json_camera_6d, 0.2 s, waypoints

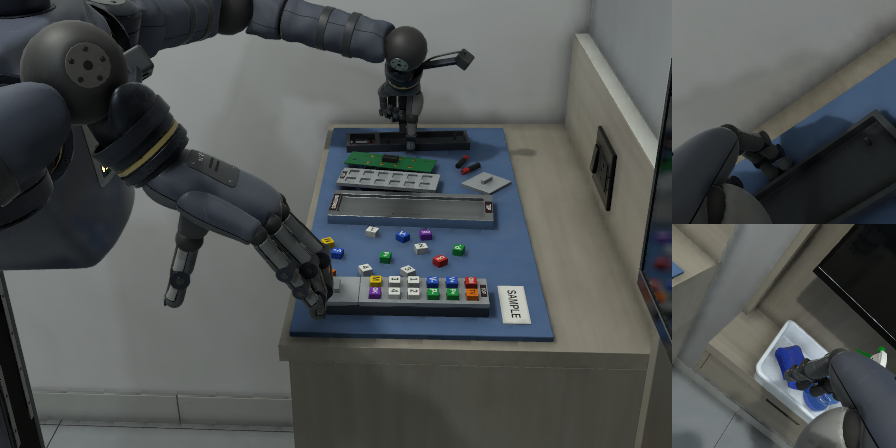R -74 56 721, 3 88 46, 100 -3 -1, 96, tips 15 -12 123, 21 106 124, 4 106 125, -13 107 122, -28 104 102. L 136 -164 1626, 3 89 46, -1 46 -89, 70, tips 15 -4 125, 24 -88 125, 6 -89 125, -10 -40 66, -21 -39 60. Base. Camera 643, -3 -88 -47
{"right": {"position": [-0.074, 0.056, 0.721], "rotation": [-0.002, -0.465, 0.885, 1.000, -0.026, -0.011], "gripper": 0.096, "thumb": [0.015, -0.012, 0.123], "index": [0.021, 0.106, 0.124], "middle": [0.004, 0.106, 0.125], "ring": [-0.013, 0.107, 0.122], "little": [-0.028, 0.104, 0.102]}, "left": {"position": [0.136, -0.164, 1.626], "rotation": [1.000, -0.022, -0.019, -0.007, 0.456, -0.890], "gripper": 0.070, "thumb": [0.015, -0.004, 0.125], "index": [0.024, -0.088, 0.125], "middle": [0.006, -0.089, 0.125], "ring": [-0.010, -0.040, 0.066], "little": [-0.021, -0.039, 0.060]}, "base": [0.000, 0.000, 0.000]}

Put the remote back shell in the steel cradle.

{"right": {"position": [-0.075, 0.056, 0.721], "rotation": [-0.002, -0.465, 0.885, 1.000, -0.026, -0.011], "gripper": 0.096, "thumb": [0.015, -0.012, 0.123], "index": [0.021, 0.106, 0.124], "middle": [0.004, 0.106, 0.125], "ring": [-0.013, 0.107, 0.122], "little": [-0.028, 0.104, 0.102]}, "left": {"position": [0.136, -0.165, 1.625], "rotation": [0.999, -0.026, -0.020, -0.005, 0.465, -0.885], "gripper": 0.062, "thumb": [0.015, -0.008, 0.125], "index": [0.024, -0.083, 0.125], "middle": [0.006, -0.084, 0.125], "ring": [-0.010, -0.040, 0.066], "little": [-0.021, -0.039, 0.060]}, "base": [0.000, 0.000, 0.000]}
